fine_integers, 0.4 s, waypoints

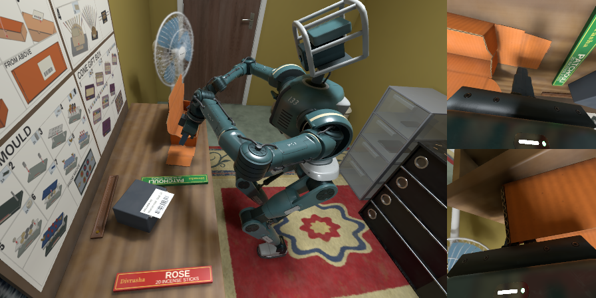R 522 -274 27, 71 -6 -70, 10 99 1, 9. L 526 98 83, 36 -4 -93, 12 99 0, 0. Base. Camera 463 786 634, -11 -76 -64, -99 5 11
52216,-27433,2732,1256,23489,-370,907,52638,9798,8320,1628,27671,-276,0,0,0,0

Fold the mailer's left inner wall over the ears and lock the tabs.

52173,-27362,1643,1340,23607,-346,3,54054,16945,3858,1704,30199,-118,0,-7,1,1
